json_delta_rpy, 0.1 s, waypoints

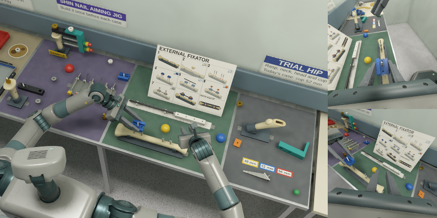R 582 -355 232, 67 36 -64, 47 -88 0, 26. L 581 -124 144, 0 -74 -68, -100 -1 0, 43. Base. Camera -264 -429 1635, 54 12 -83, 30 -95 6

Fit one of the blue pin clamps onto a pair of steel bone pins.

{"right": {"position": {"x": 0.3, "y": 0.7, "z": 0.4}}, "left": {"position": {"x": 0.2, "y": 1.3, "z": -5.2}, "rotation": {"roll": 0.0, "pitch": 0.0, "yaw": 0.2}, "grip": 0.26}, "base": {"forward": -0.2, "left": -0.2, "turn_left": 0.0}}
